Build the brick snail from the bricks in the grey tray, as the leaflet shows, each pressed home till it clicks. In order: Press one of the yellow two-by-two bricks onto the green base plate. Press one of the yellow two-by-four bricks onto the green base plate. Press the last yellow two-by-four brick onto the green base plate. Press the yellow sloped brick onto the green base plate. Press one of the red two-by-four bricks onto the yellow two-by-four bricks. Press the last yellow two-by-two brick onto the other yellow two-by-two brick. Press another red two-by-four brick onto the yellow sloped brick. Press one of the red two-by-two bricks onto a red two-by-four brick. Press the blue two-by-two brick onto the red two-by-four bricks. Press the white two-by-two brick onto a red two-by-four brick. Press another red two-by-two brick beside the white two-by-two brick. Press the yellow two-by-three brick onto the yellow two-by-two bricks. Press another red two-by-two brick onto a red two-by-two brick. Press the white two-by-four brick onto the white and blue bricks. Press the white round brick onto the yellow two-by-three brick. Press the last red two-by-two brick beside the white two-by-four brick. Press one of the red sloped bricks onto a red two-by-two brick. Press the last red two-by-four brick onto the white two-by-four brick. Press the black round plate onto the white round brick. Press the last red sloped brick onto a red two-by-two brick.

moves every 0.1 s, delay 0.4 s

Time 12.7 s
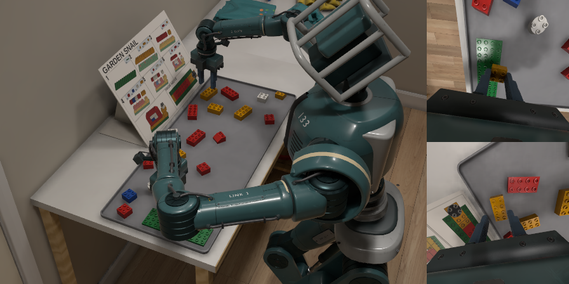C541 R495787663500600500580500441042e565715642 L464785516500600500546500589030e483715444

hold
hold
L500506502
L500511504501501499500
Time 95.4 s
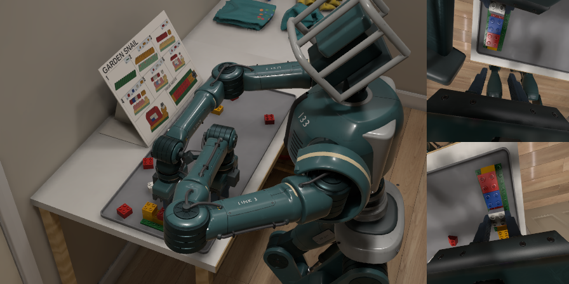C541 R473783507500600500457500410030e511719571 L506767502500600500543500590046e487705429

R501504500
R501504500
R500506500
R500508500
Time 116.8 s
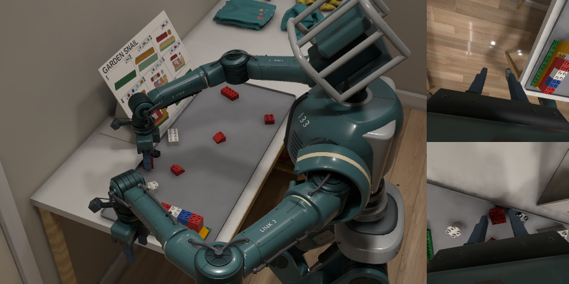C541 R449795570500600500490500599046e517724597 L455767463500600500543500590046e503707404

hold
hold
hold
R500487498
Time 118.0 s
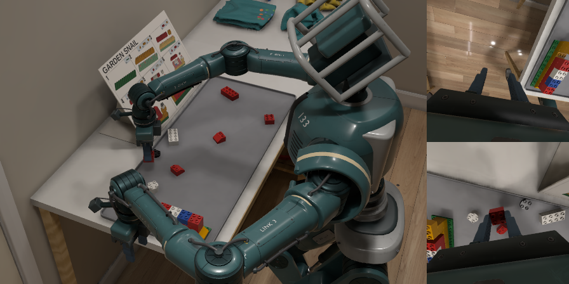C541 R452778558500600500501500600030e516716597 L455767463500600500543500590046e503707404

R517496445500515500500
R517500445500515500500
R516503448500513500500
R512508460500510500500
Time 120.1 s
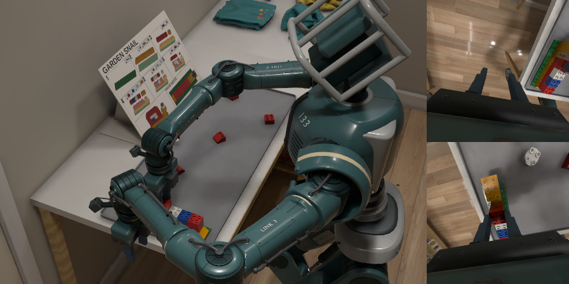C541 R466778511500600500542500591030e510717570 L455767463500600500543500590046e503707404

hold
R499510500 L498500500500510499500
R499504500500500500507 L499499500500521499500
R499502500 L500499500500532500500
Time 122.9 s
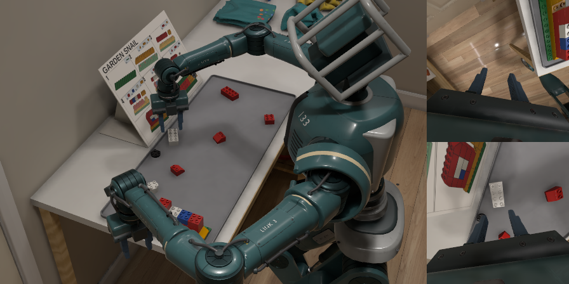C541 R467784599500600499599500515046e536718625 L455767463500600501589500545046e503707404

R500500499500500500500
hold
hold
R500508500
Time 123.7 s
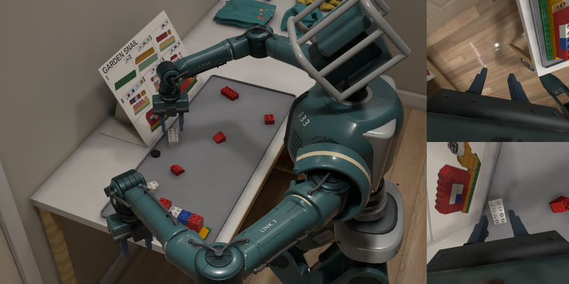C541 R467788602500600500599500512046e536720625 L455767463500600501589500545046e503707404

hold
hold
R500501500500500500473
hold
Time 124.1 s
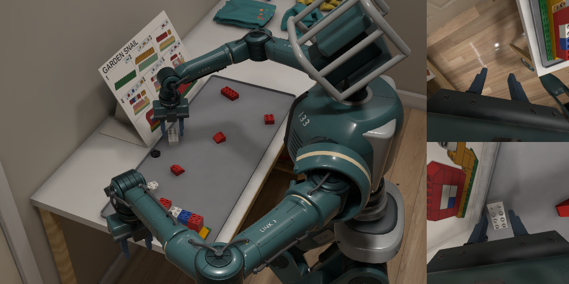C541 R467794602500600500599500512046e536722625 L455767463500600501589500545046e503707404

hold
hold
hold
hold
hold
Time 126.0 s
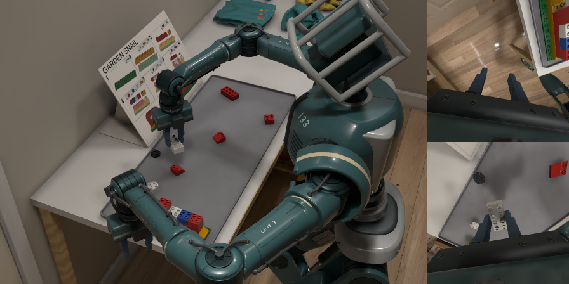C541 R472771558500600500584500554030e524712612 L455767463500600501589500545046e503708404

R508497437500481500500
R508499438500481500500
R507504442499482500500
R505510457499487500500
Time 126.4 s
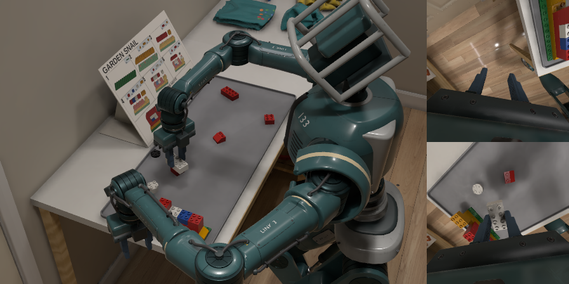C541 R475768532500600500566500576030e515711595 L455767463500600501589500545046e503708404

R503515473500492500500
R501511488
hold
hold
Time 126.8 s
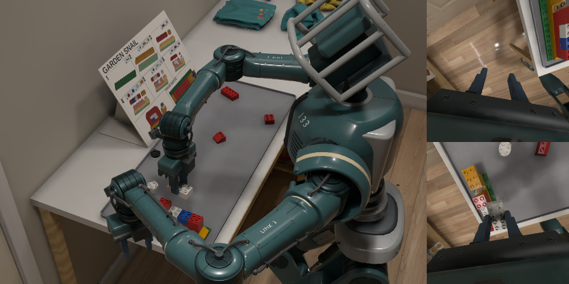C541 R478769508500600500545500589030e510712575 L455767463500600501589500545046e503708404

hold
R498507501
R497514501
R497514501
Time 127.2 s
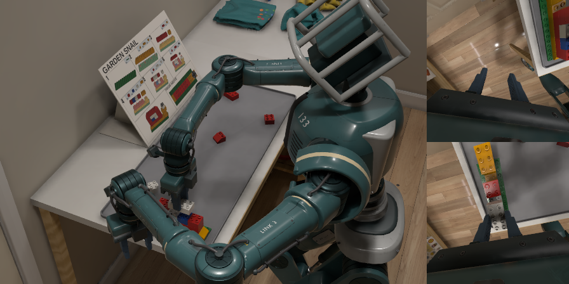C541 R478772505500600500542500591030e510713572 L455767463500600501589500545046e503708404

R497508501
R497505501
R498505501
R499504501
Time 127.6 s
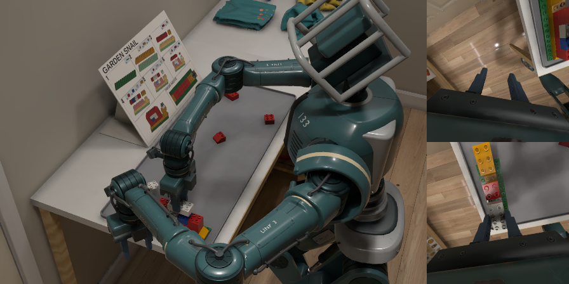C541 R477776505500600500542500591030e510715572 L455767463500600501589500545046e503708404

R499504501
R499506501
R499508501
R499510501
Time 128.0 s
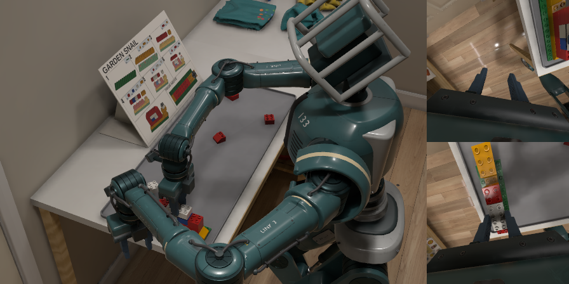C541 R477778505500600500542500591030e510716572 L455767463500600501589500545046e503708404

R499513501
R499517501
R499520501
R499520501500500500500
hold
R500519501
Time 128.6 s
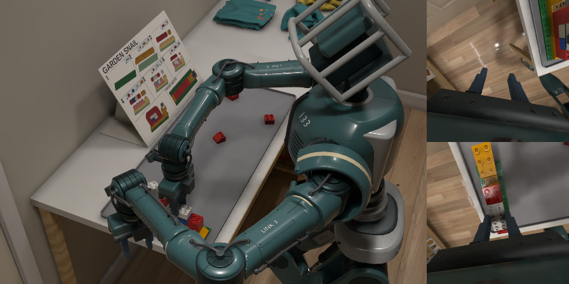C541 R476778505500600500542500591031e510716571 L456767463500600501589500545046e503708404

hold
R500517501
R501508501
R502499500
R502497500
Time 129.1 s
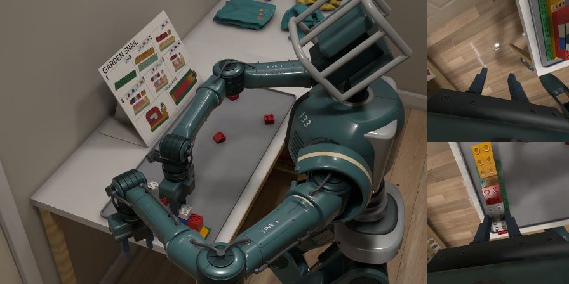C541 R476778505499600500542501591030e510716572 L456767463500600501589500545046e503708404

R501498500
R499501501
R498503501
R499503500
R500503500
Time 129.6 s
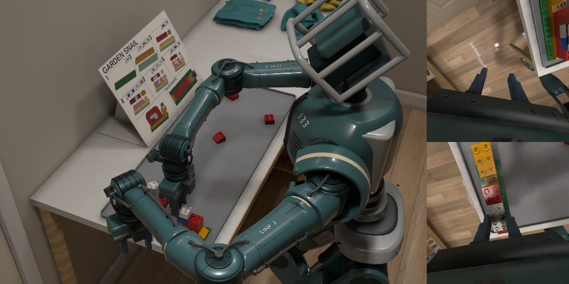C541 R477777505500600500542500591030e510716572 L455767463500600501589500545046e503708404

R500504500
R500506500
R500508500
R500511500
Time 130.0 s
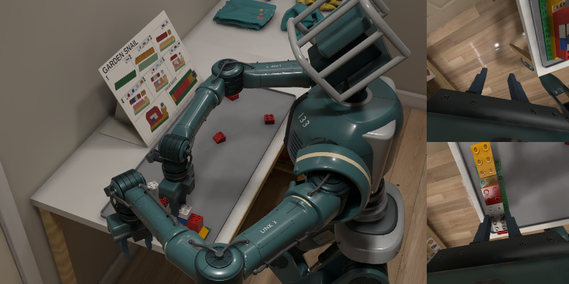C541 R477778506500600500542500591030e510716572 L455767463500600501589500545046e503708404

R500515500
R500517500
R500516500
hold
hold
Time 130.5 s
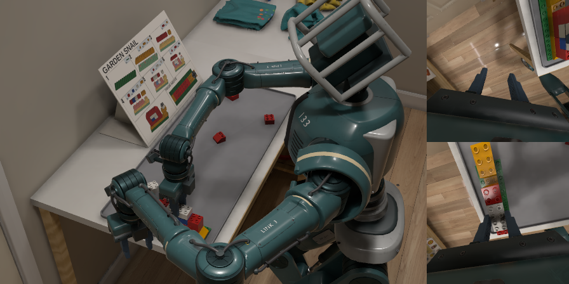C541 R477779506499600500542500591030e510717572 L456767463500600501589500545046e503708404

R500510500
R500504500500500499507
R500502500
R500501500500500499511
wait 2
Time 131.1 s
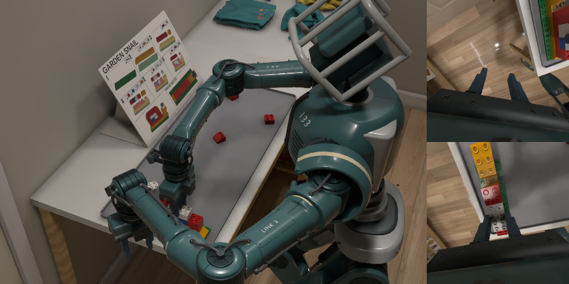C541 R477779506499600500542501591030e510717572 L456767463500600501589500545046e503708404

hold
R500498500500500500505
R501486501500501500500
R503473505500503500500
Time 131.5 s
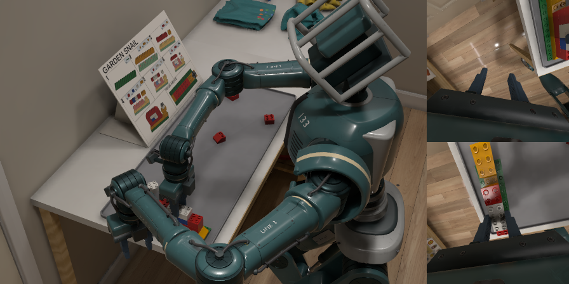C541 R477779506500600500542500591037e510717572 L455767463500600501589500545046e503708404

R511472520500512500500
R521479535500522500500 L500500502
R526488544500528500500 L500496512
R527493546500529500500 L501492525e488493514
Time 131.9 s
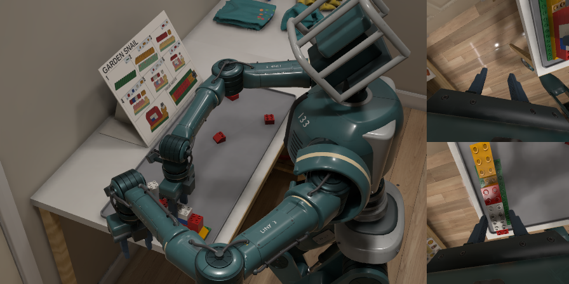C541 R477775506500600500543500590046e510714574 L455767463500600501589500545046e503708404

R528497547500530499500 L501493541499500500500
R529500547500530499500 L500496554
R528502546501530499500 L500501561
R528503546501530499500 L500504562e475500546
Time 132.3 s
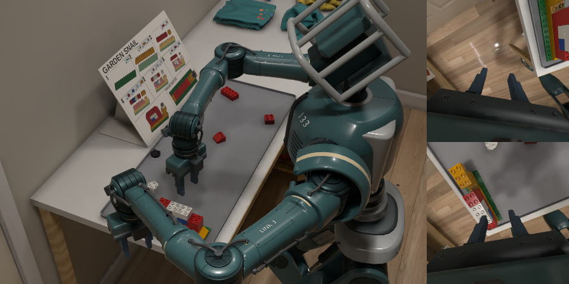C541 R487767523499600500573501569046e514710593 L456765468500600501589500545046e500707407

R528503546500530500500 L501507561e478500549
R529504547500530500500 L501509561500500501500e482502550
R528505547500530499500 L501511560e485504554
R528506546500530499500 L500513560e489506556
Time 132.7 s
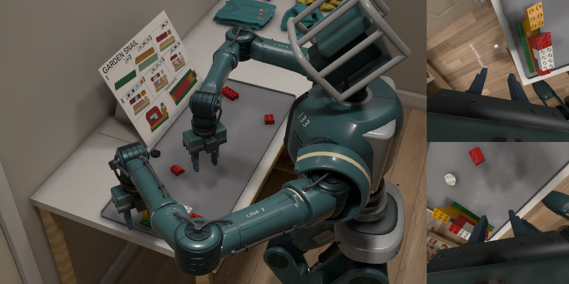C541 R498767542500600500595500531046e524710613 L456765492501600500589499545046e489706424

R528506545501529499500 L500516559e494509554
R528507546501529499500 L500521557e497513555
R528507546500529500500 L500527553e503516552
R527508545500529500500 L500531546
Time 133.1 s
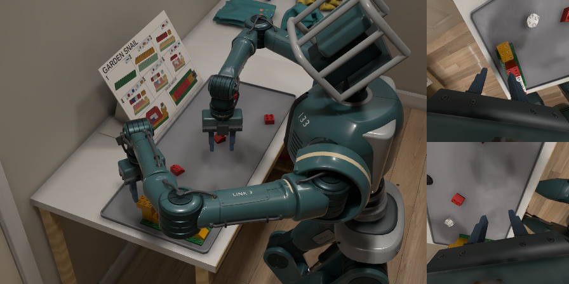C541 R509768560499600499600500493046e542711631 L457769515501600499589500545046e482707448

R527509545500529500500 L500531530
R527509545500529499500 L499526515
R528510545501529499500 L499515504
R528511545501528500500 L499505501
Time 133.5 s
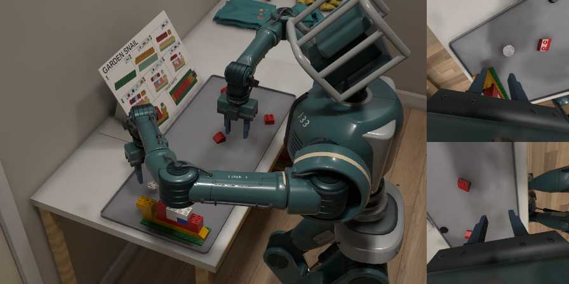C541 R521771579499600499588500452046e566712643 L457779539501600500589499546046e483714471

R527512545500529500500 L499501499500500501500
R527514544500529500500
R526517544501528500500
R525519541501526500500e540497489
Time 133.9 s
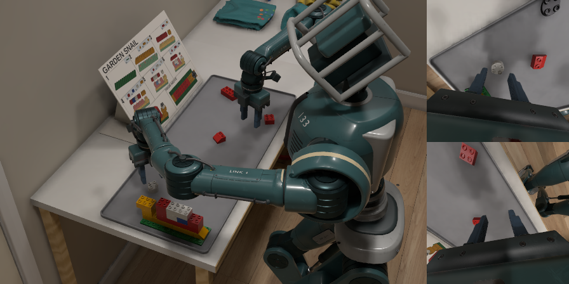C541 R532775598500600500559500420046e594712645 L458787545501600500589499546046e484718476

R519520531500520500500e525500492
R511518519500512500500
R505511509
hold
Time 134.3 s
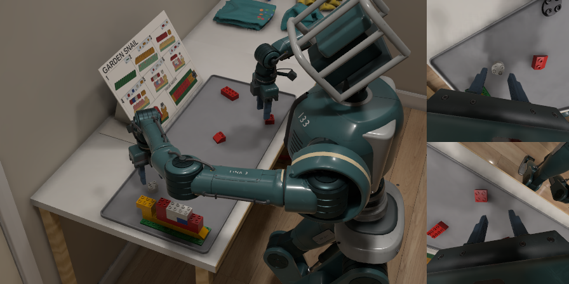C541 R545783619500600500517500401046e615710641 L457788545500600500589500546046e484718475

R500501500500500500500
hold
R500500500 L500502500
L501511500500501500500
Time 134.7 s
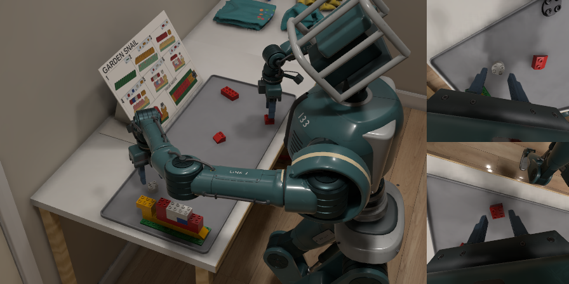C541 R548788624500600500506500400046e618710640 L457787545500600500589500546046e484718475

L501521499500502500500
L501520499
L500514500
hold
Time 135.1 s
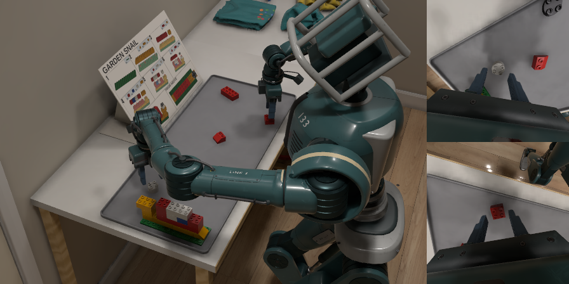C541 R548788624500600500506500400046e618710640 L458791545500600500589500545046e484719476

hold
L500500500
L500500500500500500473
L500501500
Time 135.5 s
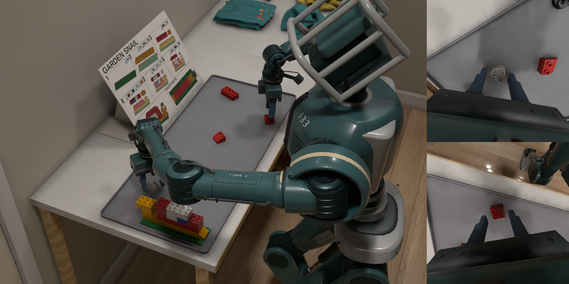C541 R548788624500600500506500400046e618710640 L458796545500600500590500544046e485723476

hold
hold
hold
hold
hold
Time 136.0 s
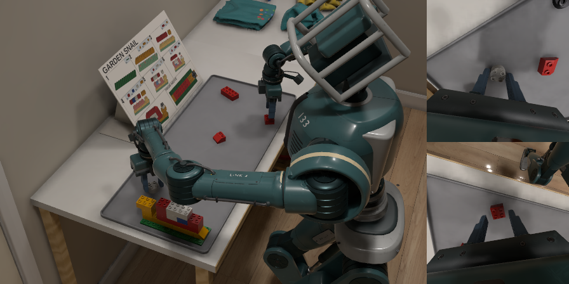C541 R548788624500600500506500400046e618710640 L458796545500600500590500544030e485723476

hold
hold
hold
L501501501
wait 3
L500488499e498491497
L500475496501497500500e495483492
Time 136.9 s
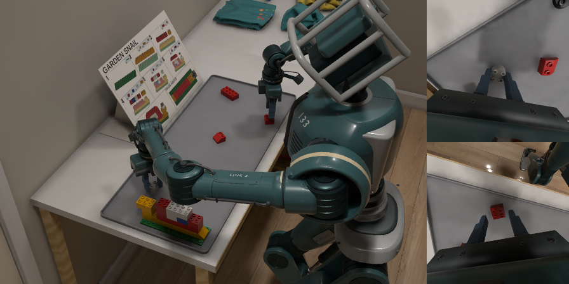C541 R548788624500600500506500400046e618710640 L458796545500600500590500544030e485723476

L499463487501491500500
L499459478500484500500
L498462469500478500500
L497470464500474500500
L497480461500472499500
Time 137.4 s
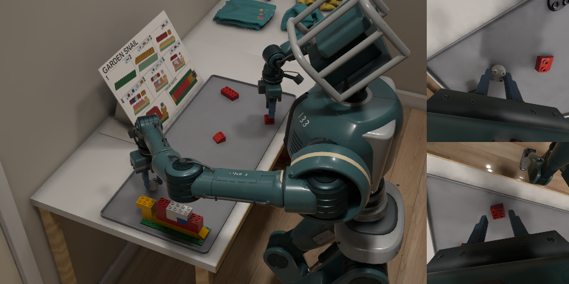C541 R548788624500600500506500400046e618710640 L458787542500600501587500549030e483717472

L497486462500473499500e501489463
L498496469500479500500
L499503479500485500500
L500505490
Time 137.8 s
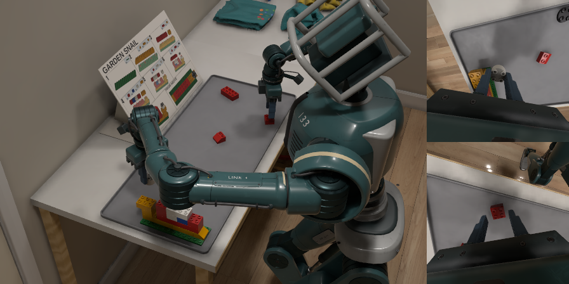C541 R548788624500600500506500400046e618710640 L456773528500600500564500577030e482710457

L499502497
L500500500500500500500
L500500500
L499501500
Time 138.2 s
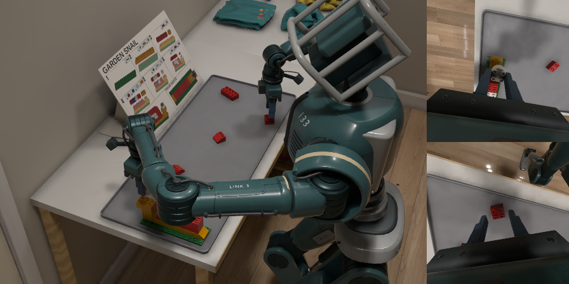C541 R548788624500600500506500400046e618710640 L456773518500600500545500589030e482709448

L497507501
L496513502
L496513501
L497509501
L498506501
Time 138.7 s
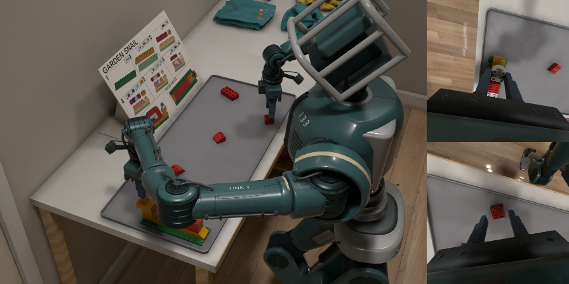C541 R548788624500600500506500400046e618710640 L455773518500600500545500589030e482710448

L498504501
L499503500
L500504500
L500505500
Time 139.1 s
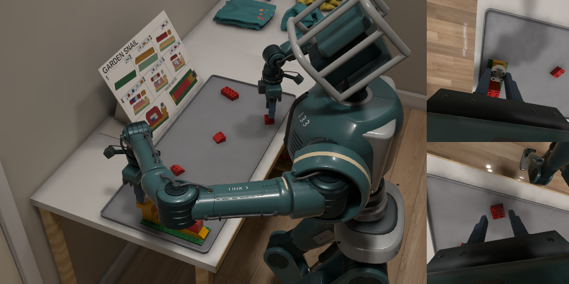C541 R548788624500600500506500400046e618710640 L454778519500600500545500589030e482712449

L500507500
L499509500
L500511500
L500513500
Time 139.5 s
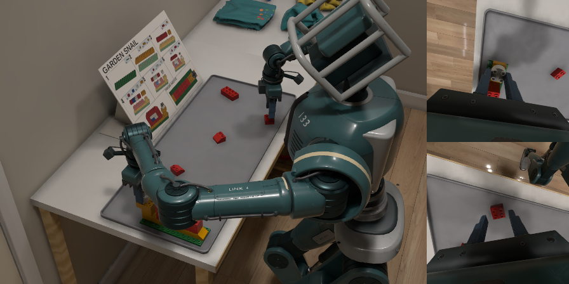C541 R548788624500600500506500400046e618710640 L454779519500600500545500589030e482712449

L500516500
hold
L501517499
hold
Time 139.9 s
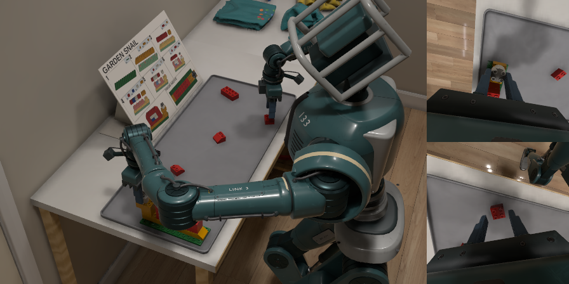C541 R548788624500600500506500400046e618710640 L453780519499600501545499589030e482713450

hold
R498511500 L502510498
R498521499 L503505498498500499508
R499521500 L502503499
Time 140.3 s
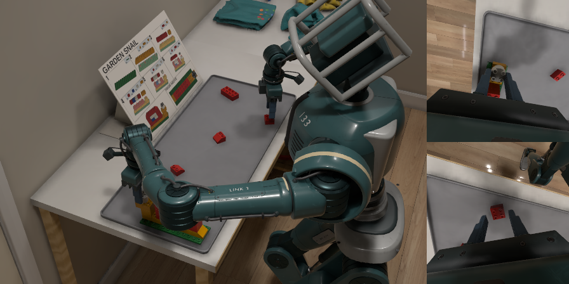C541 R548788624500600500506500400046e618710640 L453780520499600502545499589030e482713450

R499513500 L501502499499500499500
R499506500
R500502500 L500501500
hold
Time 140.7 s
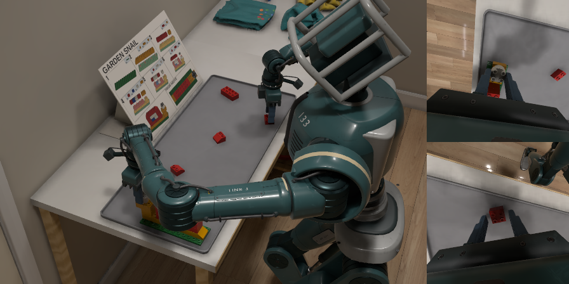C541 R548794624500600500506500400046e615710641 L453780519499600501545500589031e482713449

R500500500500500500473 L500501500500500500510
hold
R499501500
hold
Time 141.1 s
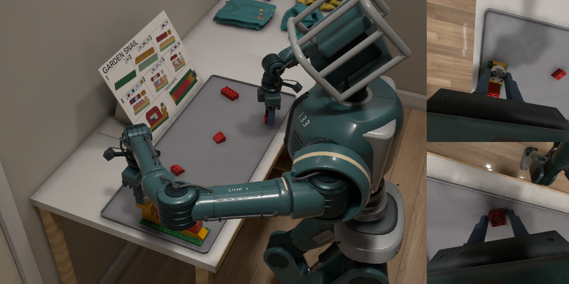C541 R548796624500600500506500400046e614710641 L454780519500600500545500589031e482713450

hold
hold
R498488495500501500500 L500486499500502500505e499489498
R495476488 L501472495500506500500
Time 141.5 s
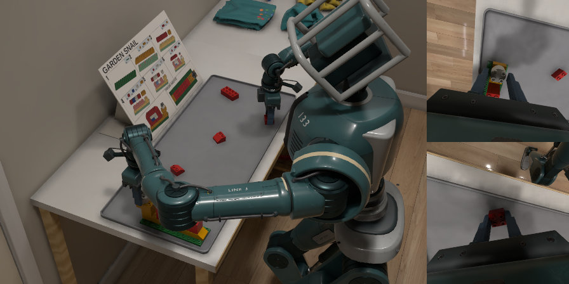C541 R548796624500600500506500400030e614710641 L454780519500600500545500589041e482713450

R488469473500503500500 L502466486500517500500
R480470459500505500500 L503469477499529499500
R475474450501506499500 L503476471499537499500
R474479447500506499500 L503483469500540499500
R474483445500506500500e432503507 L504489467500541499500e509495469
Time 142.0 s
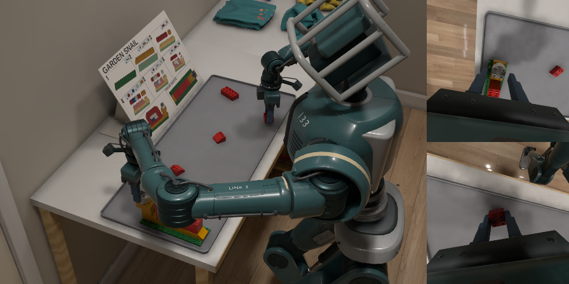C541 R546789621499600500505500400030e613710641 L454773518500600500551500586046e482708446

R474485444500506500500 L504492468499541499500e510494471
R473487444500507500500 L504495467499543500500e511497471
R473489444500507500500 L504499467500543499500e512502471
R472490443500507501500 L504501466500543499500e513502472
